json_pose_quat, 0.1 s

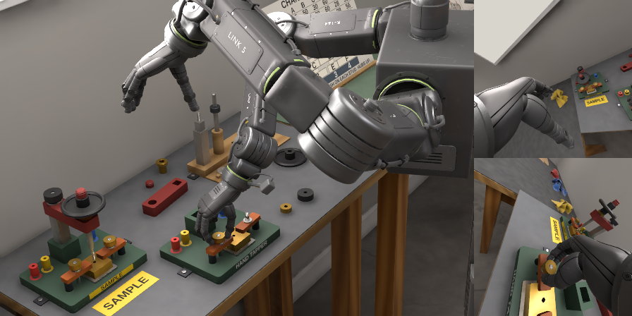R 444 104 68, 0 0 -100, 81 58 0, 23, tips 12 21 105, 20 58 105, 5 56 106, -8 34 56, -18 33 50. L 441 311 472, 0 0 -100, -100 0 0, 81, tips 13 10 103, 18 -89 104, 3 -90 105, -11 -90 102, -24 -88 86. Base. Camera 3 1350 1010, 26 -83 -50, -96 -26 -7
{"right": {"position": [0.444, 0.104, 0.068], "rotation": [0.001, -0.458, -0.889, 0.000], "gripper": 0.023, "thumb": [0.012, 0.021, 0.105], "index": [0.020, 0.058, 0.105], "middle": [0.005, 0.056, 0.106], "ring": [-0.008, 0.034, 0.056], "little": [-0.018, 0.033, 0.050]}, "left": {"position": [0.441, 0.311, 0.472], "rotation": [0.001, 0.708, -0.707, 0.001], "gripper": 0.081, "thumb": [0.013, 0.010, 0.103], "index": [0.018, -0.089, 0.104], "middle": [0.003, -0.090, 0.105], "ring": [-0.011, -0.090, 0.102], "little": [-0.024, -0.088, 0.086]}, "base": [0.000, 0.000, 0.000]}

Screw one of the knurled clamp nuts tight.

{"right": {"position": [0.444, 0.105, 0.068], "rotation": [0.001, -0.540, -0.842, 0.001], "gripper": 0.020, "thumb": [0.012, 0.020, 0.105], "index": [0.020, 0.053, 0.105], "middle": [0.005, 0.053, 0.105], "little": [-0.017, 0.033, 0.050]}}
